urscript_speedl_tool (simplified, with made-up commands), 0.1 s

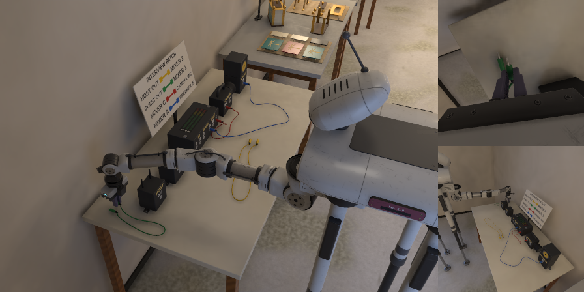R -419 1314 1173, -7 100 5, 48 -1 88, 11. Base. Camera 1361, 0 65 76, 100 0 0

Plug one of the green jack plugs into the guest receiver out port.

speedl(in_tool([-0.172, -0.127, -0.125, 0.07, -0.03, 0.00]), a=5)
rq_move(255)
set_base([0.000, 0.000, 0.00])
